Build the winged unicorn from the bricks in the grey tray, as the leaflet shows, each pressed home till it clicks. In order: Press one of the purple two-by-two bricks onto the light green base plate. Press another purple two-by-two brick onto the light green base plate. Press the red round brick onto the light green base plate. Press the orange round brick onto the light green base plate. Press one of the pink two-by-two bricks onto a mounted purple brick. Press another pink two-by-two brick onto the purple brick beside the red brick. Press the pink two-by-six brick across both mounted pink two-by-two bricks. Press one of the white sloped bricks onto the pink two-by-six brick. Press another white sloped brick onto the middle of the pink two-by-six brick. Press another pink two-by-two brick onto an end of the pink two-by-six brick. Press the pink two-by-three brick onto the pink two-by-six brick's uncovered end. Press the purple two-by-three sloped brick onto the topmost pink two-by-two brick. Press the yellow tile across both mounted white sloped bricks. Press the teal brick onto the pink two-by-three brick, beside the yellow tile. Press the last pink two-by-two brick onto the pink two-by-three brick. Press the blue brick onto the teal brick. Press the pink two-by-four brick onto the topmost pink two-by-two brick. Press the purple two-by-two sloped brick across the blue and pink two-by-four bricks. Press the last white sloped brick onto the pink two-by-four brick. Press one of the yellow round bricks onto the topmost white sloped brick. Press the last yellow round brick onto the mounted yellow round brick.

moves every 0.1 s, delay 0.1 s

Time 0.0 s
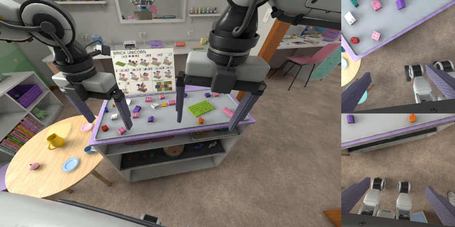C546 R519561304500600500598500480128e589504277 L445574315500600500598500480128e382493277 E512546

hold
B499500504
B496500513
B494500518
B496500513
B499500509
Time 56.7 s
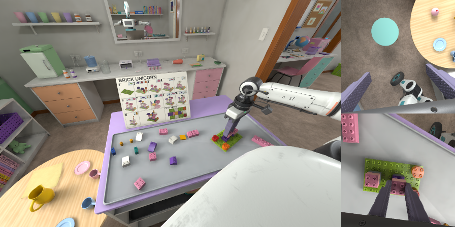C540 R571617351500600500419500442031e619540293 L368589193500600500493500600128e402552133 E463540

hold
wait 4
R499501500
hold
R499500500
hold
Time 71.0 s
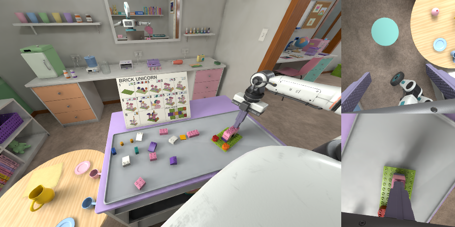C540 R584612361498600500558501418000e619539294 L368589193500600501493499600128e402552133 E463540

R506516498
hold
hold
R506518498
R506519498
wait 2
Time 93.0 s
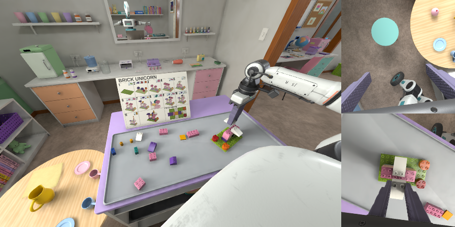C540 R575604359499600500419499442031e617540297 L368589193500600500493500600128e402552132 E463540

R500500500
hold
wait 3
R500502500
R500504500
R500508500
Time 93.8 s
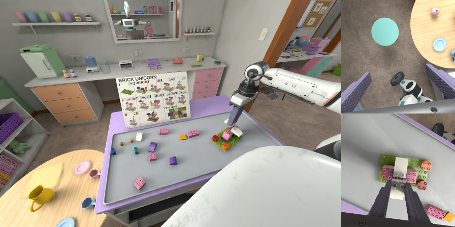C540 R575605359500600500419500442031e617540297 L368589193500600500493500600128e402552132 E463540

R500510499
R500510499
R501508499
R501507500
R500506500
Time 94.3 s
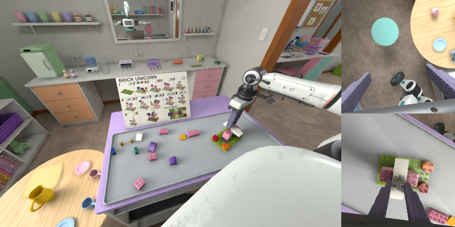C540 R575610359500600500419500442031e617540297 L368589193500600500493500600128e402552132 E463540

R500505500
R501505500
R501506500
R501506500
hold
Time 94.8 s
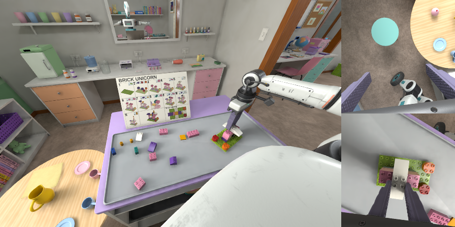C540 R575612359500600500419500442031e617540297 L368589193500600501493500600128e402552133 E463540

hold
R500502500
R500501500500500500510
R500500501
hold
R499500500
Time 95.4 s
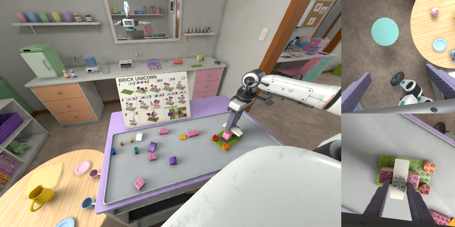C540 R575611359500600500419500442041e617540297 L368589193500600500493500600128e402552132 E463540

hold
R500500500
hold
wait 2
R500491500
R499482500500501500505
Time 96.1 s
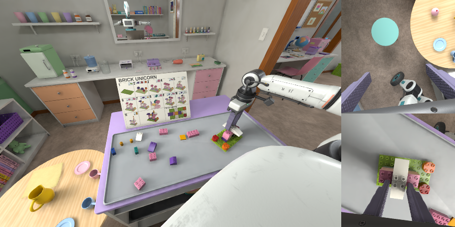C540 R575611359500600500419500442041e617540297 L368589193500600500493500600128e402552132 E463540

R494476498
R487474495500501500500
R474482491500503500500
R461492487500504500500
R449499483500505500500
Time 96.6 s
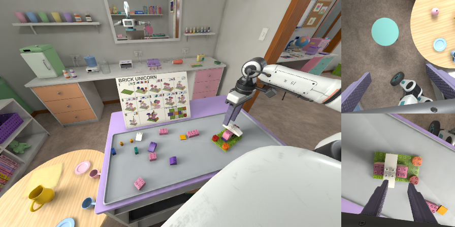C540 R564600355500600501416500445046e615539300 L368589193500600500493500600128e402552132 E463540

R442502481499506500500
R440505480499507500500
R440506479500507500500
R440507479500507501500
R440508480500507501500e462493537 Le500501500
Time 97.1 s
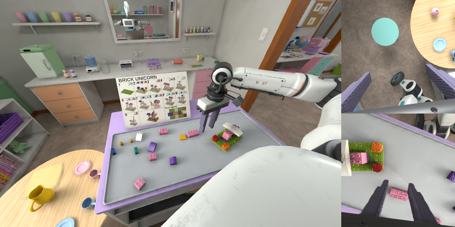C540 R532602344501600500410501456046e602536318 L368589193500600500493500600128e402552132 E463540

R440509480500507501500e457491536
R440508480500507501500
R440510479499506501500
R440511480499506501500
R441511480500507501500
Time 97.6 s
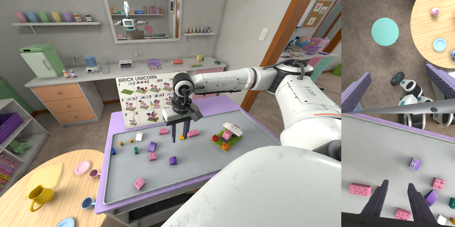C540 R499608333501600500406501467046e573533337 L368589193500600500493500600128e402552132 E463540

R443512481500507501500e439500515
R451516484500505501500
R461518487500504501500
R476517492500503501500
R488513497
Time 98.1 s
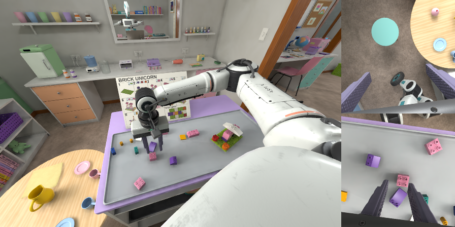C540 R476615325501600500403501476046e550535341 L368588193500600500493500600128e402552133 E463540

R496507499
hold
hold
hold
R500507500
R501514500500501500500
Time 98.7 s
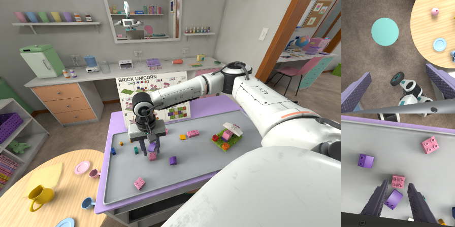C540 R474618325500600500403500476046e547536341 L368588193500600500493500600128e402552133 E463540

R501518500
R500518501
R500514500
R500509500
R500504500
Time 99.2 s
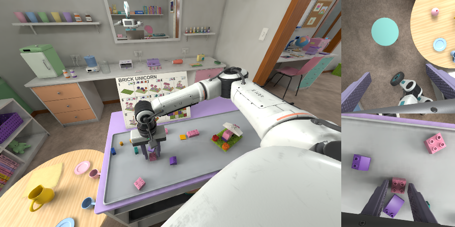C540 R475626325500600500403500477046e546541341 L368588193500600500493500600128e402552133 E463540

hold
hold
R500500500500500500460
R500500500500500500460
R500500500500500500460
hold
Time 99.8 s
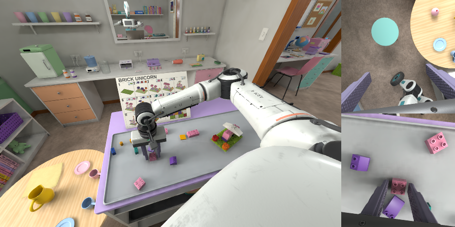C540 R475627325500600500403500477031e546541341 L368588193500600500493500600128e402552133 E463540

R500500500500500500469
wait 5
R501491500
R504480501500501500500
R515468505500505500500
R527463509500509500500
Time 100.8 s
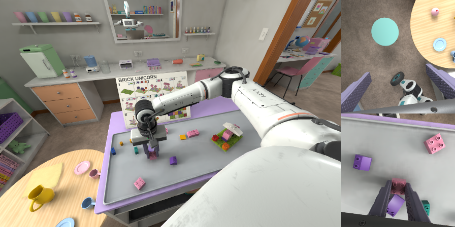C540 R476621325500600500402500479031e550537341 L368588193500600500493500600128e402552133 E463540

R542470514500513500500
R553480517500516499500e557489489
R559485519499518499500
R561487520499518499500
R561488520500519499500
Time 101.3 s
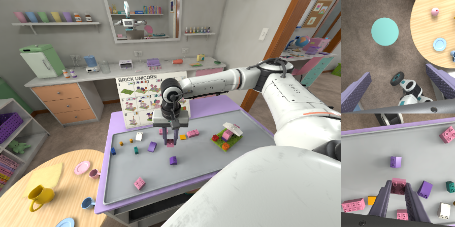C540 R499608333499600500400499503031e574533336 L368588193500600500493500600128e402552133 E463540

R561488520500519499500
R562489520500519499500
R562490521500519499500
R561490521500519499500
R561490521500518499500
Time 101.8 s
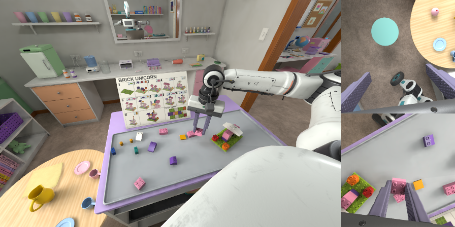C540 R536602345499600500409499542031e607536313 L368588193500600500493500600128e402552133 E463540

R562491521500518499500
R562493521500519499500e517507471
R561497520500519499500e514509474
R558501519500518499500
R551507517500516499500
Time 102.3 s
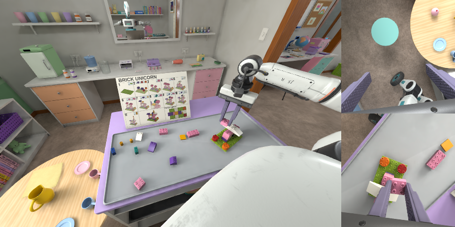C540 R569598356499600500429499571031e617541297 L368589193500600500493500600128e402552132 E463540

R541511514501512498500
R525513509501507498500
R512512505501504499500
R504507502
hold
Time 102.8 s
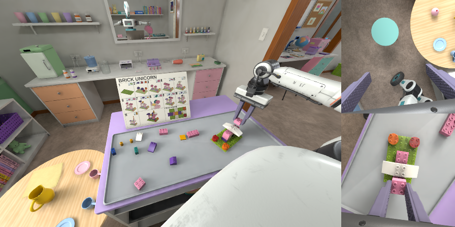C540 R585604361500600500442500581031e618540294 L368589193500600500493500600128e402552132 E463540

hold
hold
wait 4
R499499501
hold
R500500500
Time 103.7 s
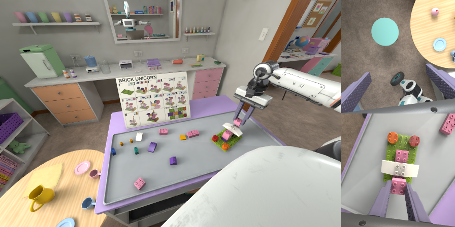C540 R584604361500600500442500581031e618540294 L368589193500600500493500600128e402552132 E463540

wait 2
R500502500
R501504499
R501508499
R500512500
R499511499
